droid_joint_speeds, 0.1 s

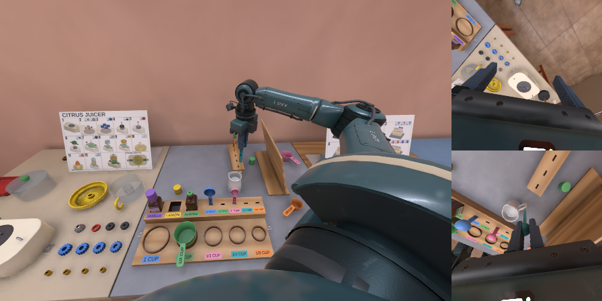R joints 79 75 -73 100 -92 97 14, 430 -418 214, 1 -1 -100, 19 -98 1, 12. L joints 126 60 -99 96 -69 111 -142, 420 332 401, -1 0 -100, 0 100 0, 110. Torso joints 485. Base. Head -40 38. Camera 96 -55 566, 61 -50 -61, -64 -77 0

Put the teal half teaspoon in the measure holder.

[-0.20, 0.42, 0.00, 1.09, 0.09, -0.21, -0.70, 1.00, 0.00, 0.00, 0.00, 0.00, 0.00, 0.00, 0.00, 0.00, 0.000, 0.000, 0.000, 0.00, 0.00, 0.00]
